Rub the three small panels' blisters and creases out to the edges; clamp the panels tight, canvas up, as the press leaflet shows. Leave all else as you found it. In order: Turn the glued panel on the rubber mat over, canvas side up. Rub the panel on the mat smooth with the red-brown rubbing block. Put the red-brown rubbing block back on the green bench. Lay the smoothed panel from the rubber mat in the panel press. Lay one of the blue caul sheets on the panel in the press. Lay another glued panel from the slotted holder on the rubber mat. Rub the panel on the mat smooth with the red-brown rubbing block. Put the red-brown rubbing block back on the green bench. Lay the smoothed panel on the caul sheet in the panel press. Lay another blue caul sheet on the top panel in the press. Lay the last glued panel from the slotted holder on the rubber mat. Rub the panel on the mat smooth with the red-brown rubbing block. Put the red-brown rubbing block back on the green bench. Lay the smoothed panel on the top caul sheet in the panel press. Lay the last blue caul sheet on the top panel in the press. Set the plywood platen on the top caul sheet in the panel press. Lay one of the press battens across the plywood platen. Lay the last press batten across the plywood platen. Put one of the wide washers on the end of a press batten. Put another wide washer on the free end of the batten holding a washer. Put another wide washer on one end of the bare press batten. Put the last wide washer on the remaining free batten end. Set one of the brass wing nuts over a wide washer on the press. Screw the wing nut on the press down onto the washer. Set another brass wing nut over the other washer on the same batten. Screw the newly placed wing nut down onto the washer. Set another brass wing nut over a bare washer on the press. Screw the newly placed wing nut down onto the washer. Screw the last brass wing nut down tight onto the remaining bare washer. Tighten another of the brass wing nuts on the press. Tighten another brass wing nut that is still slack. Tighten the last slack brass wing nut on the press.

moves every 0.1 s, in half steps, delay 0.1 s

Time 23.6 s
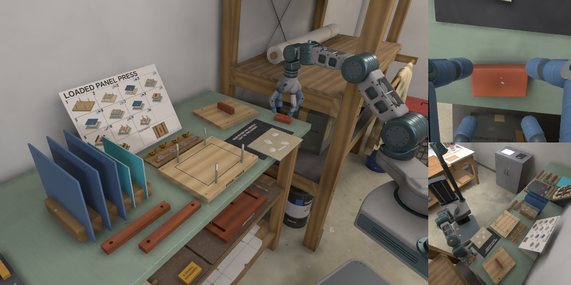C533 R584654560500600500477500597086t500447657i552500657m500552657r448500657e630582504

R501546499t500506500i494500500m500494500r506500500
R499534499t500512500i488500500m500488500r512500500
R500520500t500512500m500488500
R501508501t500511500i489500500m500489500r511500500
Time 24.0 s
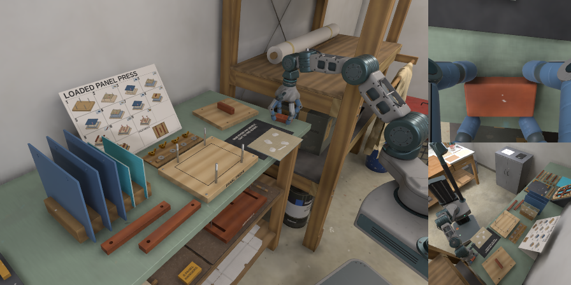C533 R584661560500600500477500597068t500457657i544500657m500544657r456500657e630584505

Rt500505499i491500498m500491498r509500498
R500502500t500514495i477500492m500477492r523500492
Rt500523490i464500484m500464484r537500484
Rt500523491i464500484m500464484r536500484
hold
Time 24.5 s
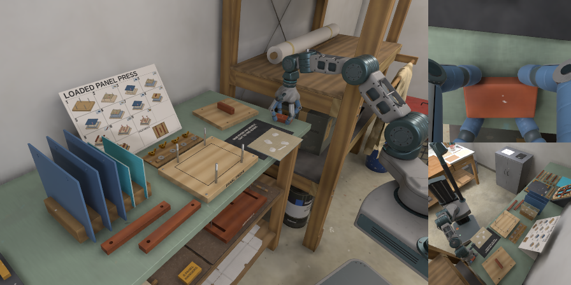C533 R584661560500600500478499597062t500460656i541500657m500541657r459500657e630584505

hold
R499476499
R496456490499500499500
R483460453499502499500
R470480413499506499500
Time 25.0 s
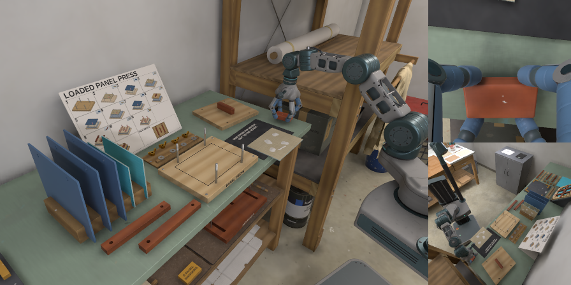C533 R584656558500600500478500598062t500460656i541500657m500541657r459500657e630581502

R461490388500508500500
R459494383500508500500
R457498381500508500500
R456498380500508500500
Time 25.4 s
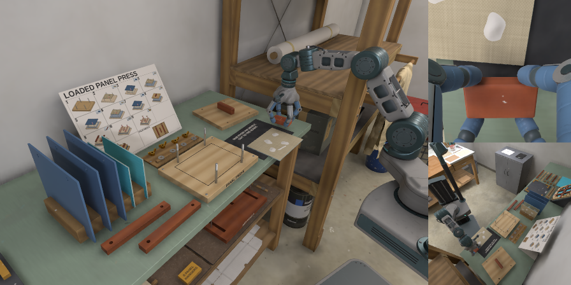C533 R577654538500600500483500598062t500460656i541500657m500541657r459500657e630573492

R457496378499508499500e496480449
R465500387497508500500
R502516426
R538532467499502501500
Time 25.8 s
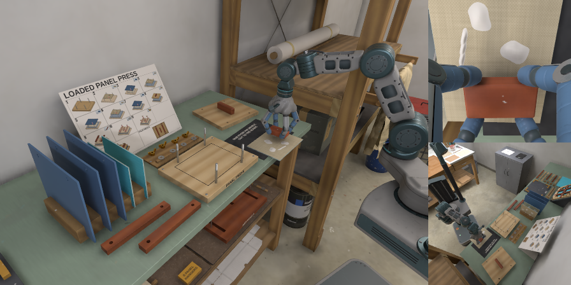C533 R568654513500600501489499599062t500460656i541500657m500541657r459500657e630568481

R538534494
R517526498
R500514497499500499500
R499508499
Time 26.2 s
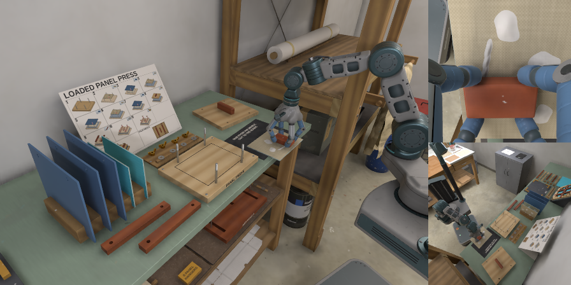C533 R574660509500600500490500599062t500460656i540500657m500541657r459500657e634567479

hold
hold
R492508491
R484510482
R473510468
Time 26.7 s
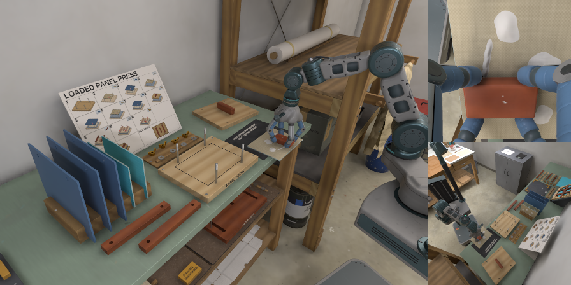C533 R574660508500600500490500600062t500460656i540500657m500541657r459500657e634567479

R465510459
R462510453
R462510453
R463510455
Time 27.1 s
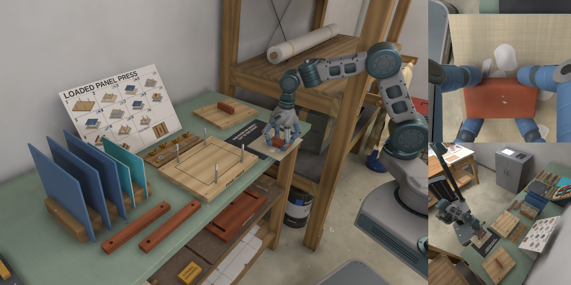C533 R568660501500600501490499600062t500460656i540500657m500541657r459500657e630567477

R463510455
R462510453
R462508456
R473498468
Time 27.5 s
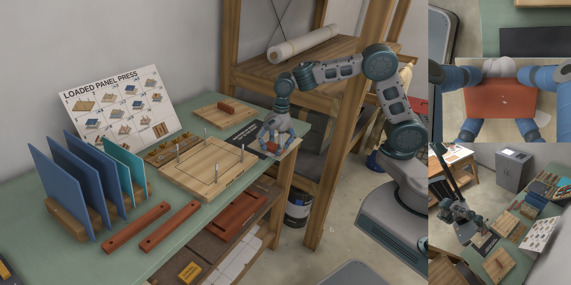C533 R560660491500600500490499600062t500460656i540500656m500541657r459500657e623568472

R490488490
R520486530
R545492565
R558500583
